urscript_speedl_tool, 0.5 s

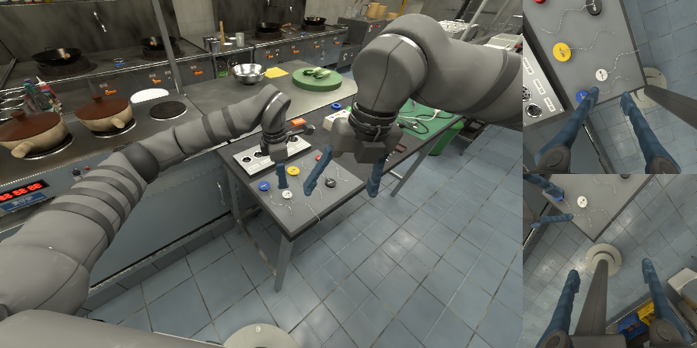R 171 332 277, 0 100 0, 100 0 -3, 124. L 66 469 438, 18 98 0, 7 -1 -100, 45. Camera 605, 0 72 70, 100 0 0

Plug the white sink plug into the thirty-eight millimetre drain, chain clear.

speedl(in_tool([0.000, 0.000, 0.000, 0.00, 0.00, 0.00]), a=5) # right
rq_move(0) # right
speedl(in_tool([0.027, -0.023, 0.109, 0.16, 0.08, -0.76]), a=5) # left
rq_move(163) # left
